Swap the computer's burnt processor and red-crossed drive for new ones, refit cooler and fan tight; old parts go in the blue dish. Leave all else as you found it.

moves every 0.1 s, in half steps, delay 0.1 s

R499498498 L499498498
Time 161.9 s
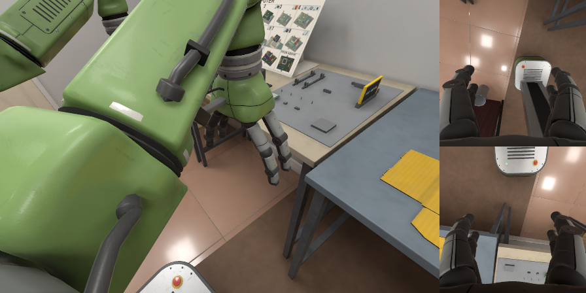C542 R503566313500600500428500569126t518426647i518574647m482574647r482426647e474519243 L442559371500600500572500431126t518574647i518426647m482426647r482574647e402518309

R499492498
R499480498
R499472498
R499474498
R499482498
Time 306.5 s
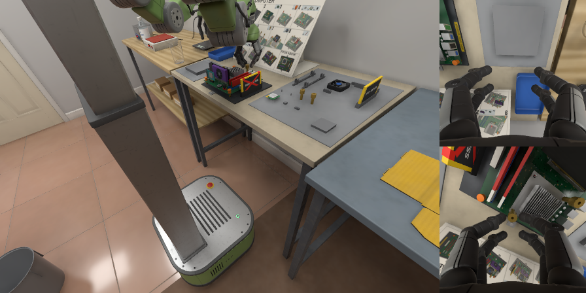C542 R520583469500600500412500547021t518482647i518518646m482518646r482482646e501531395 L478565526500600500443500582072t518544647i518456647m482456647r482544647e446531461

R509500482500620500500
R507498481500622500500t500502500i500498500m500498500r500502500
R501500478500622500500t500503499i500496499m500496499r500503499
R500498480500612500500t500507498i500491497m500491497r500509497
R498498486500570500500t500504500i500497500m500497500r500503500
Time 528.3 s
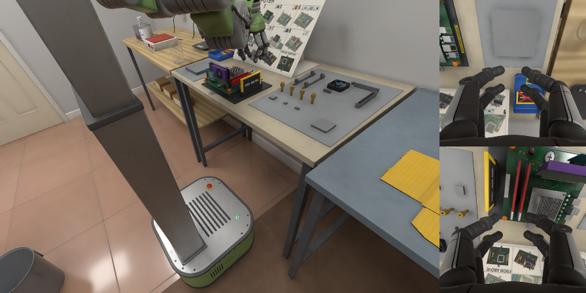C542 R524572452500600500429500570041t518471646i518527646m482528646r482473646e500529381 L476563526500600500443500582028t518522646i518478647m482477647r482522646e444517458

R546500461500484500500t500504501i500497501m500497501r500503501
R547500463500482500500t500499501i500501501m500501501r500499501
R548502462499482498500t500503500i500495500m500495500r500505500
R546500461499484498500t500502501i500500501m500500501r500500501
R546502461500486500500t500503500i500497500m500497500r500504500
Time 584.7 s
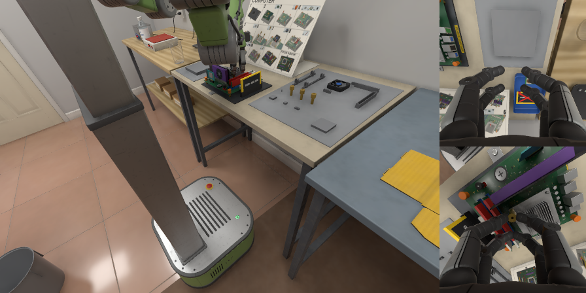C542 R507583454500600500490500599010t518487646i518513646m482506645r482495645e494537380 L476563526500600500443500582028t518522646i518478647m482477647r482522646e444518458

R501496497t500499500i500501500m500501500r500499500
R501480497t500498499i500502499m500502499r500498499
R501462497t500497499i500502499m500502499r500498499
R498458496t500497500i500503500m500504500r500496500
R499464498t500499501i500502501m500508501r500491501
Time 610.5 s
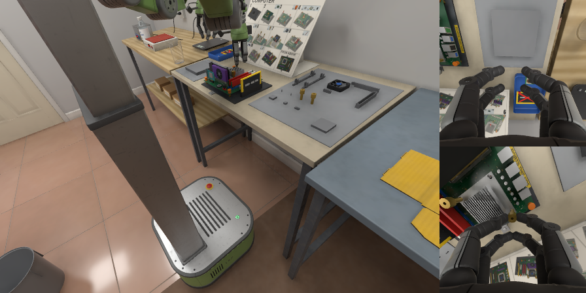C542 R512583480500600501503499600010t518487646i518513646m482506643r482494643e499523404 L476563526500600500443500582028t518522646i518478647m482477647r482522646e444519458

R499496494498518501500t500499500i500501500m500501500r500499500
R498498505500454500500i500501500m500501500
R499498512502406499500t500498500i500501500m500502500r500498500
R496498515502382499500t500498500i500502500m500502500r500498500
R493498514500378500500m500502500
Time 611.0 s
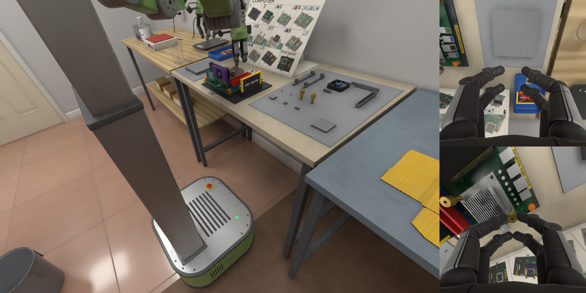C542 R512583481500600500479500598015t518484646i518515647m482508644r482492643e499522404 L476563526500600500443500582028t518522646i518478647m482477647r482522646e444519458

R490498511500378500500
R486498509500380500500m500504501r500497501
R484498508503380501500t500499500i500501500m500506502r500494502
R482498504503380501500i500502500m500507502r500493502
R481500498500378500500m500506502r500494502
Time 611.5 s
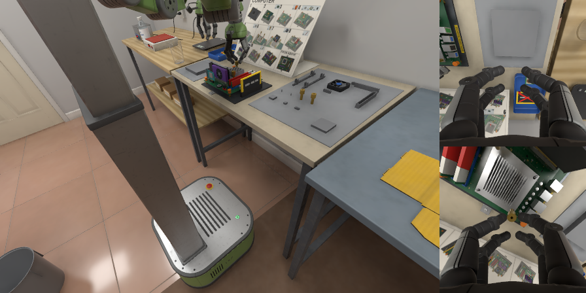C542 R508583485499600500403499524018t518483646i518517647m482513645r482487645e498519408 L476563526500600500443500582028t518522646i518478647m482477647r482522646e444519458

R482496495500378500500
R484498490500380500500t501499500
R485498487503380501500
R487500482503378501500m500501500r500499500
R489498481502378499500
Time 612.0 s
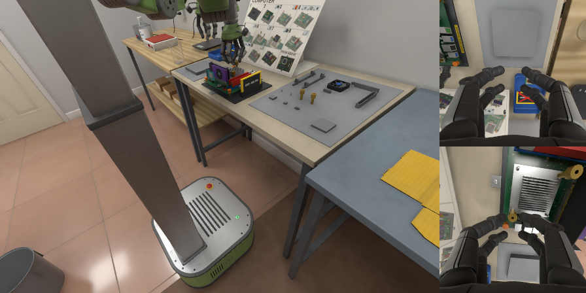C542 R504583483499600500435500424021t519482646i518518647m482518646r482483646e496518406 L476563526500600500443500582028t518522646i518478647m482477647r482522646e444519458

R492498479500378500500
R497498479500380500500
R503500479500380500500e500492487
R507498481500380500500
R509498482501378502500
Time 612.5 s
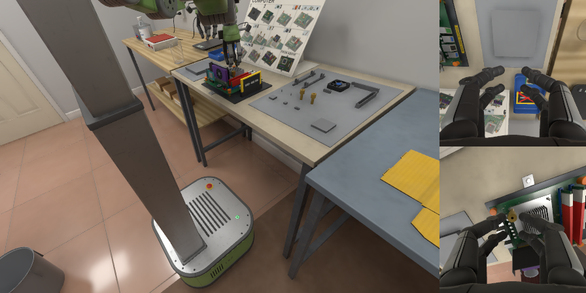C542 R503583478500600500539500408021t519481646i518518647m482518646r482482646e495519402 L476563526500600500443500582028t518522646i518478647m482477647r482522646e444518458

R512500483501378502500t500502500i500498500m500498500r500502500
R516498488502380499500t500502499i500496499m500496499r500503499
R515498491502388499500t500506498i500490497m500491497r500509497
R510500493500428500500t500504500i500496500m500497500r500503500
Ri500502500m500498501r500502501
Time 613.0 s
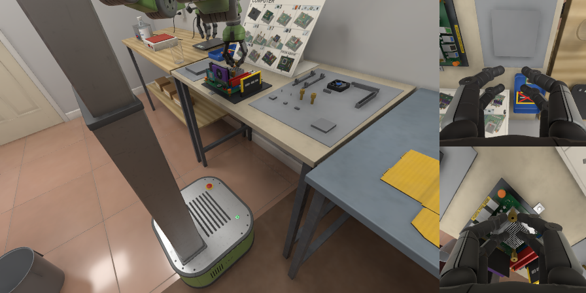C542 R507583475500600500599500488013t519485645i518514646m482513645r482487645e496517399 L476563526500600500443500582028t518522646i518478647m482477647r482522646e444518458

Rt500497501i500502501m500499502r500501502
Rt500502499i500493498m500495499r500504499
R499498498t500510496i500483494m500487494r500513494
Rt500514494i500479491m500483491r500517491
R497496499500508500500t500511495i500481492m500488494r500512494
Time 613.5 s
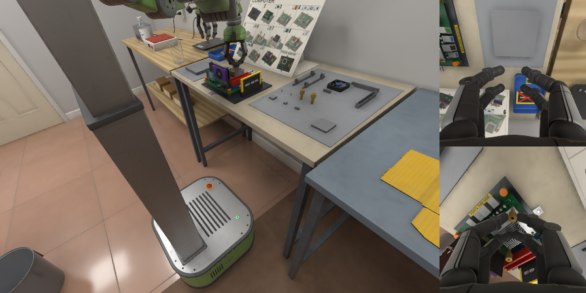C542 R507583476500600500600500492010t519487646i518513646m482506644r482494643e496516399 L476563526500600500443500582028t518522646i518478647m482477647r482522646e444518458

R491496500500548500500t500512495i500481492
R486496502500594500500
R483498506502616499500
R485498509502620499500i500481491
R488496512500622500500
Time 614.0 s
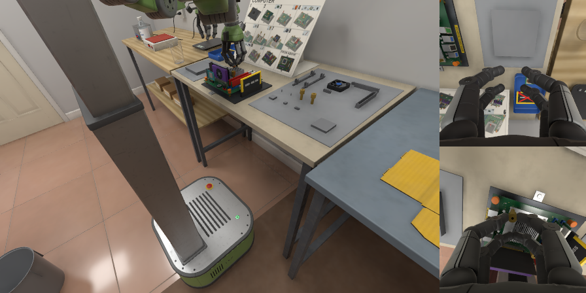C542 R504583477500600500573500432010t519487645i518513646m482505643r482494643e496518400 L476563526500600500443500582028t518522646i518478647m482477647r482522646e444518458

R492498515500622500500
R496498515500620500500
R501496515500620500500
R505498515500622500500
R509498514500622500500
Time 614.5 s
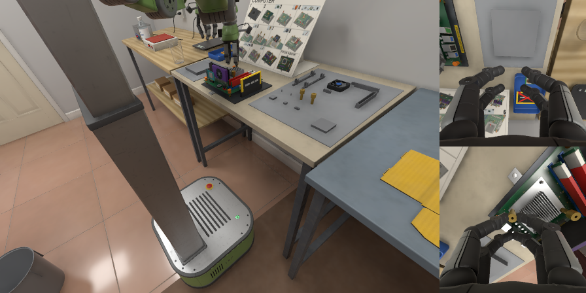C542 R503583481499600500472500404010t519487646i518513646m482505643r482494643e495518404 L476563526500600500443500582028t518522646i518478647m482477647r482522646e444518458

R511496510500622500500
R513498509499622498500
R516498506499620498500
R518496500500620500500
R518496496500622500500
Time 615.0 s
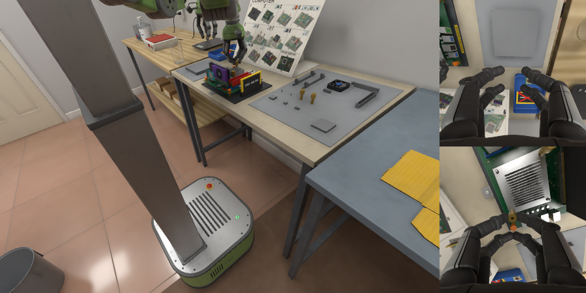C542 R507583485500600500402500483010t519487646i518513646m482505643r482494643e497517408 L476563526500600500443500582028t518522646i518478647m482477647r482522646e444518458

R516498492500622500500
R515498489500622500500
R513498485500620500500
R511498481498622501500
R509498481498622501500
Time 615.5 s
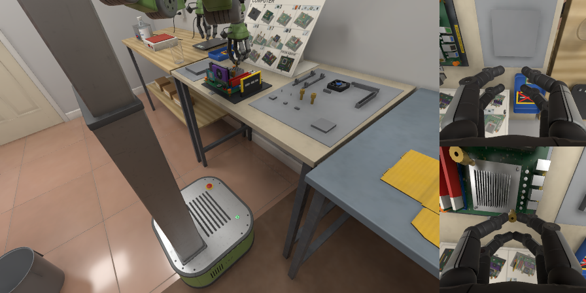C542 R511583483500600500441500581010t519487646i518513646m482505643r482494643e498519406 L476563526500600500443500582028t518522646i518478647m482477647r482522646e444518458

R503498479500620500500
R500496480500612500500t500509496i500486494m500492496r500508496
R498498486500572500500t500503499i500495498m500497499r500503499
R499498494500518500500t500499500i500501500m500501500r500499500
R500498504500454500500t500499500i500501500m500501500r500499500
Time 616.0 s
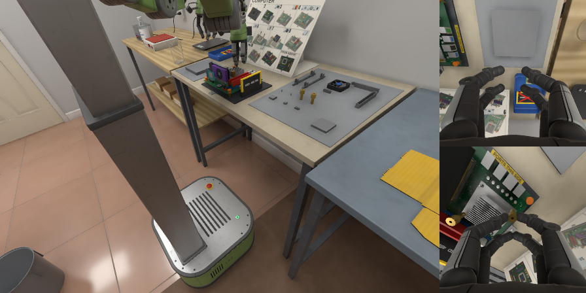C542 R512583479500600500523500597011t519487646i518514646m482506644r482494643e499523402 L476563526500600500443500582028t518522646i518478647m482477647r482522646e444518458

R500498513500406500500t500498500i500501500m500502500r500498500
R496498515500382500500t500498500i500501500m500502500r500498500
R493498514500378500500t500498500i500502500m500502500r500498500
R489496514502378499500m500504501r500497501
R487498510503380501500i500502500m500506502r500494502
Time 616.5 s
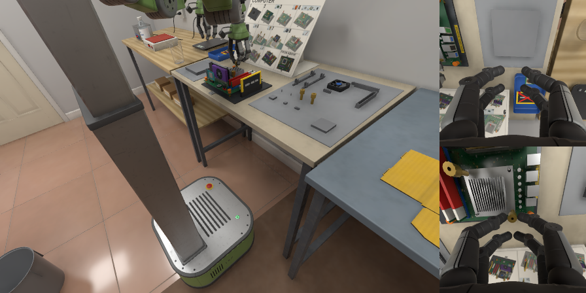C542 R511583483500600500438500579017t519483646i518516646m482509644r482491643e499520406 L476563526500600500443500582028t518522646i518478647m482477647r482522646e444518458

R485498505501380502500t500499500m500507502r500493502
R483498501500378500500i500501500m500506502r500494502
R481496498502378499500i500501500m500504501
R480498494502378499500r500498501
R482498491502378499500m500502500
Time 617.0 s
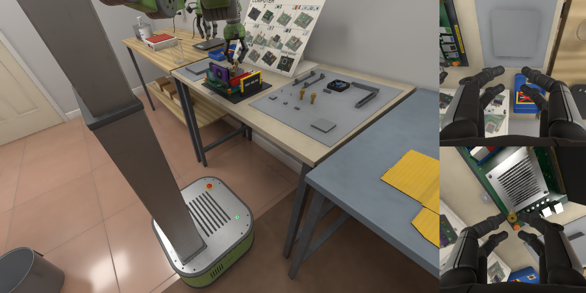C542 R507583484500600500402499480020t519482646i518518647m482517646r482483646e497517408 L476563526500600500443500582028t518522646i518478647m482477647r482522646e444518458

R485498487500378500500r500499500
R488500484500380500500r500499500
R490498483501380502500
R492500479501378502500
R497498479500378500500
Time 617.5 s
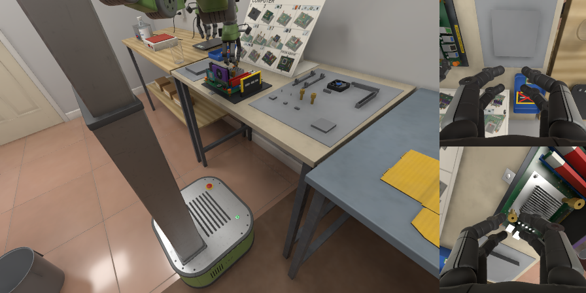C542 R503583481499600500474500403020t519482646i518518647m482519646r482482646e495518405 L476563526500600500443500582028t518522646i518478647m482477647r482522646e444518458

R503500479502378499500
R506498480502380499500
R509498481500380500500
R513498485500378500500t500502500i500498500m500498500r500502500
R515500489500378500500t500501500i500497499m500497499r500503499
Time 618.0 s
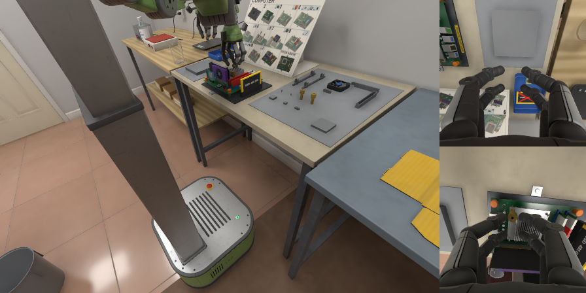C542 R505583477500600500575500434020t519482646i518518647m482519646r482482646e495519400 L476563526500600500443500582028t518522646i518478647m482477647r482522646e444518458

R515500491500388500500t500505498i500491497m500492497r500509497
R510498493500430500500t500503500i500496500m500497500r500504500
Rt500503501i500502501m500498501
R499498498500496500500t500497501r500501502
Rt499500500i500498499m500501500r500500501
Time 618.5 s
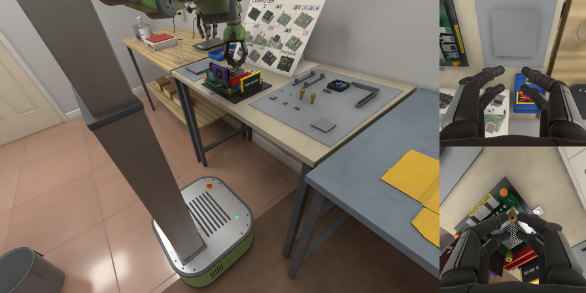C542 R507583476500600500600500492014t519486646i518516646m482514646r482487646e496517399 L476563526500600500443500582028t518522646i518478647m482477647r482522646e444518458

Rt500506498i500489497m500493498r500508497
Rt500512495i500482493m500485494r500515493
Rt500513494i500480491m500483492r500517491
Rm500488494r500511494
R496498497500526500500t500513495i500481492r500511495
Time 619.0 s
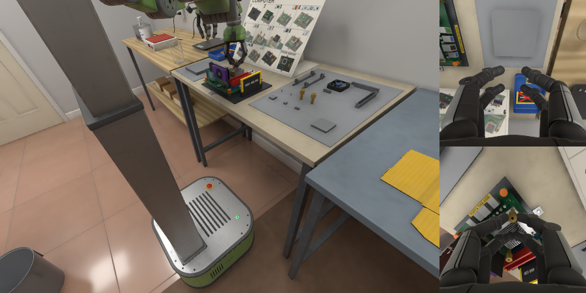C542 R507583476500600500600500492010t518487645i518513646m482507643r482495643e496517399 L476563526500600500443500582028t518522646i518478647m482477647r482522646e444518458

R491498500500574500500m500489495
R486498504500608500500
R486498507500620500500
R487498510500620500500
R491498513500622500500
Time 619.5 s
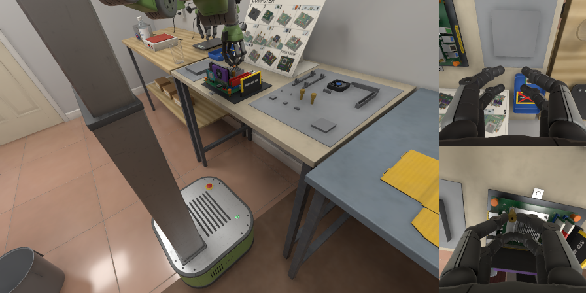C542 R504583477499600500565500424010t518487646i518513646m482507643r482495643e496519400 L476563526500600500443500582028t518522646i518478647m482477647r482522646e444518458

R494498516500622500500
R499498516500622500500
R502498514499622498500
R507498514499620498500
R510498513500620500500
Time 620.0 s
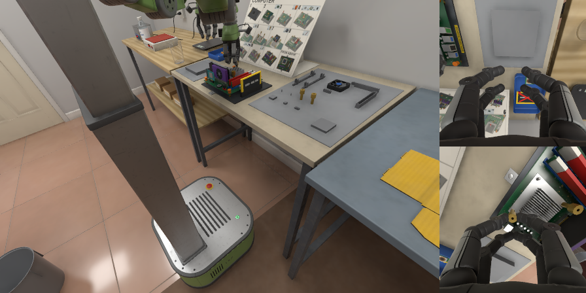C542 R504583482500600500461499408010t518487646i518513646m482507643r482495643e495518404 L476563526500600500443500582028t518522646i518478647m482477647r482522646e444518458

R513498509500622500500
R516498506500622500500
R517498503500622500500
R518498500500620500500
R518498496499622498500
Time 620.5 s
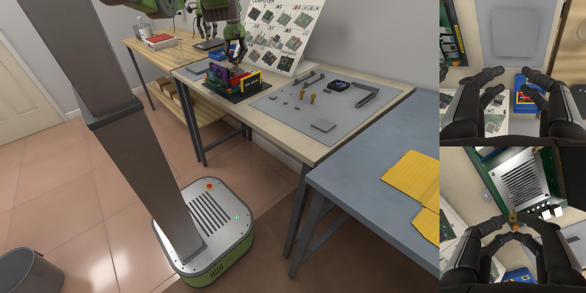C542 R507583485499600500400499494010t518488646i518513646m482507643r482495643e497518408 L476563526500600500443500582028t518522646i518478647m482477647r482522646e444518458

R518498491499622498500
R516498488500622500500
R513498485500620500500
R509498482500620500500
R506498480500622500500
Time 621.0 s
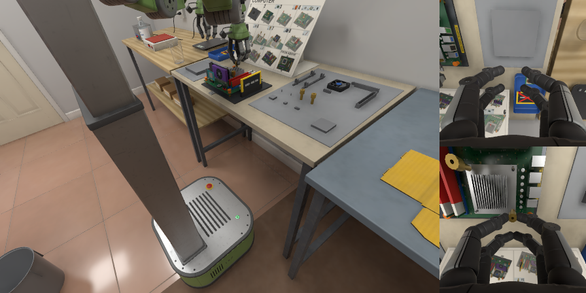C542 R512583482500600500450500587010t518487646i518513646m482507643r482495643e499520406 L476563526500600500443500582028t518522646i518478647m482477647r482522646e444518458

R503498479500622500500
R500498482500594500500t500506497i500490496m500494497r500506497
R500498491500546500500t500499500i500499500m500499500r500501500
R500498500500486500500i500501500m500501500r500499500
R500498509500426500500t500499500i500502500m500501500r500498500
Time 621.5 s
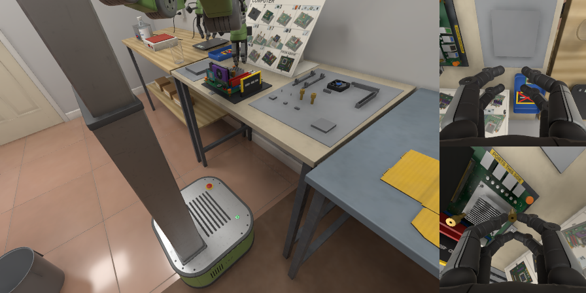C542 R512583479500600500522500598012t518486646i518514647m482508644r482494644e499523402 L476563526500600500443500582028t518522646i518478647m482477647r482522646e444518458

R498498514500390500500t500499500i500502500m500502500r500498500
R494498516500380500500t500498500i500502500m500503500r500497500
R491498513502378499500t500497500i500502500
R487498510502378499500t500498500m500505501r500493501
R484498508500378500500m500506502r500492502
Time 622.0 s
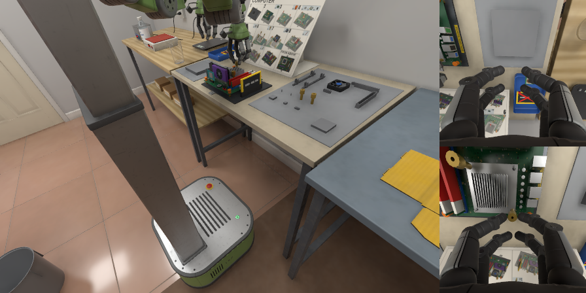C542 R511583483500600500430500571019t518483647i518517647m482511644r482491644e499520406 L476563526500600500443500582028t518522646i518478647m482477647r482522646e444518458

R483498506500380500500i500501500m500506502r500493502
R482498500501380502500t500499500r500495502
R482498495501378502500
R483498492502378499500m500502501
R483500488502378499500
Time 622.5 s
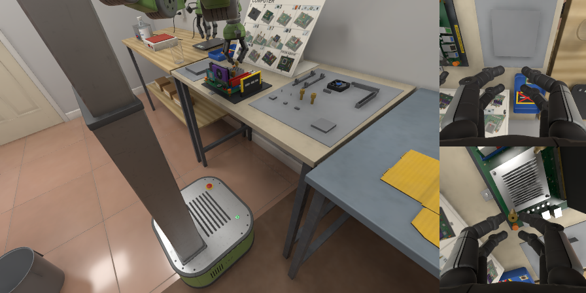C542 R507583484499600500405499469021t518481647i518518647m482517646r482482647e497518408 L476563526500600500443500582028t518522646i518478647m482477647r482522646e444518458

R484498485502380499500
R487498482500380500500
R491498480500378500500
R497498479500378500500
R501498479500378500500
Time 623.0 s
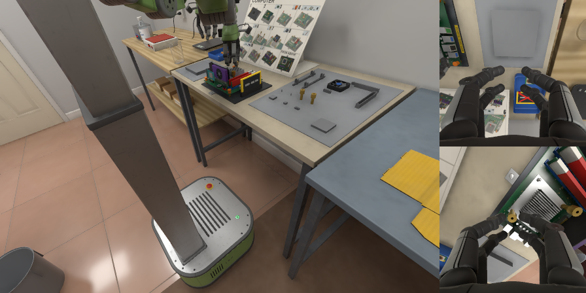C542 R503583481500600500485500401021t518481647i518518647m482518647r482482647e495519404 L476563526500600500443500582028t518522646i518478647m482477647r482522646e444518458

R504500480500378500500
R507500481501378502500
R509500482501380502500
R514498487502380499500t500501499i500498499m500497499r500502499
R517498490502380499500t500506498i500491497m500491497r500509497
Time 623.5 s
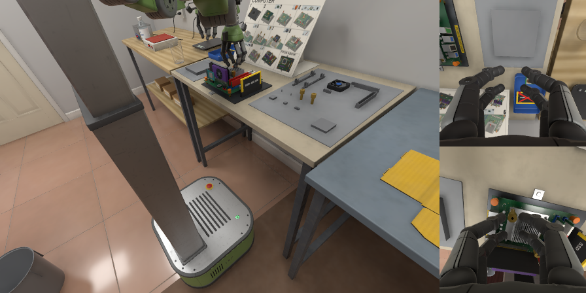C542 R505583476499600500582501443021t518481646i518518647m482518647r482482647e496519400 L476563526500600500443500582028t518522646i518478647m482477647r482522646e444518458

R514498491500406500500t500504500i500495500m500495500r500505500
R506498495500454500500m500497501
R501500497500488500500t500497501i500503501m500498501r500502501
Rt500501499i500497499m500498499r500502499
Rt500507497i500489496m500491496r500509496
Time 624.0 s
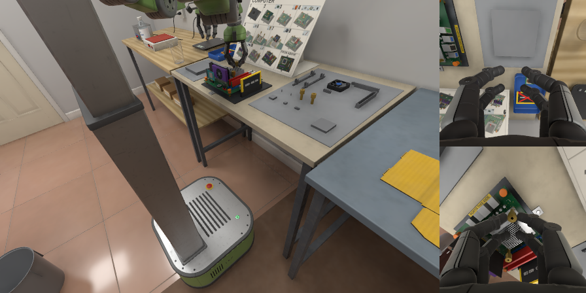C542 R507583476499600500600501493016t518484646i518515647m482512646r482488646e497518399 L476563526500600500443500582028t518522646i518478647m482477647r482522646e444518458

Rt500514495i500481492m500484492r500516492
Rt500513495i500480491m500484493r500515493
Rm500488494
hold
R495496498500524500500
